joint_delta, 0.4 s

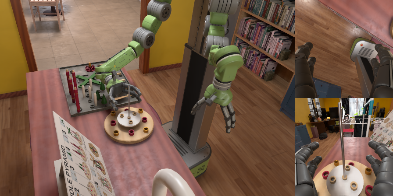R joints -12 13 14 48 118 -93 16, 500 152 154, 1 100 -5, 100 -1 -3, 104, tips 18 -60 147, 18 60 147, -18 61 147, -18 -61 147. L joints 47 -26 95 46 65 -154 124, 332 498 237, 1 0 -100, 27 -96 0, 126, tips 18 74 147, 18 -74 147, -18 -74 147, -18 74 147. Torso joints 801. Base. Camera 965 945 879, -47 -64 -61, -83 56 4

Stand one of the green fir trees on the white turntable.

R536449569575370450602474t500509500i500480500m500482500r500518500 L500501499500500500500500 B500500500
